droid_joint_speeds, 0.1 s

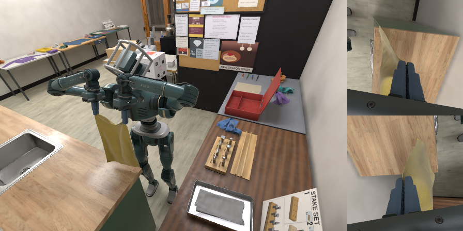R joints 125 39 -69 125 118 -107 10, 296 -126 480, 33 0 -94, -93 14 -33, 2. L joints 135 35 -84 118 119 -95 -16, 325 86 486, 33 -5 -94, 92 -20 34, 2. Torso joints 507. Base. Camera 847 568 1005, -74 -30 -61, -33 94 -7

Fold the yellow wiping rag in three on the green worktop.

[0.23, -0.13, -0.19, -0.14, 0.08, -0.01, -0.02, 1.00, 0.03, 0.05, -0.01, 0.03, 0.01, -0.01, 0.12, 0.99, -0.005, 0.000, 0.000, 0.00]
